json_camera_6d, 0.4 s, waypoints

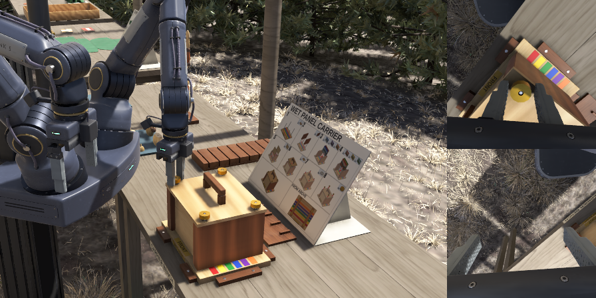R -292 47 1074, -3 91 41, 27 -39 88, 110. L -130 79 1471, -3 91 41, 49 -35 80, 34. Base. Camera 1629, 2 -91 -41
{"right": {"position": [-0.292, 0.047, 1.074], "rotation": [-0.962, -0.133, 0.238, 0.271, -0.388, 0.881], "gripper": 0.110}, "left": {"position": [-0.130, 0.079, 1.471], "rotation": [-0.872, -0.221, 0.437, 0.489, -0.347, 0.800], "gripper": 0.034}, "base": [0.000, 0.000, 0.000]}

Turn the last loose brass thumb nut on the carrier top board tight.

{"right": {"position": [-0.292, 0.047, 1.074], "rotation": [-0.962, -0.133, 0.238, 0.271, -0.387, 0.881], "gripper": 0.110}, "left": {"position": [-0.131, 0.079, 1.471], "rotation": [-0.892, 0.167, -0.419, -0.451, -0.379, 0.808], "gripper": 0.034}, "base": [0.000, 0.000, 0.000]}
